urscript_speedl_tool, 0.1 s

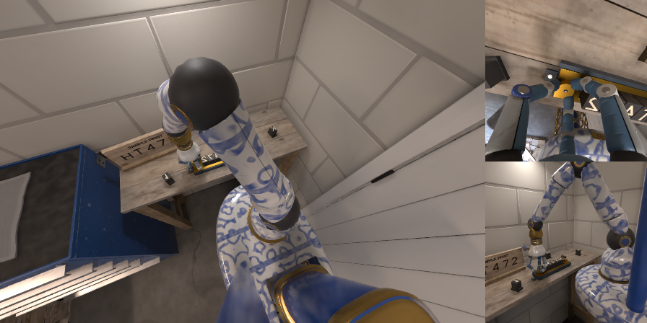R -213 644 342, 0 100 -2, 99 0 14, 20, tips 0 -19 146, 17 7 145, -12 12 144. Base. Camera 687, 0 88 48, 100 0 0

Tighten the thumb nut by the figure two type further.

speedl(in_tool([-0.005, 0.000, 0.010, 0.00, 0.00, -0.18]), a=5)
rq_move(246)
set_thumb([0.000, 0.000, 0.000])
set_index([0.002, 0.009, 0.005])
set_middle([-0.012, -0.012, 0.001])
set_base([0.000, 0.000, 0.00])
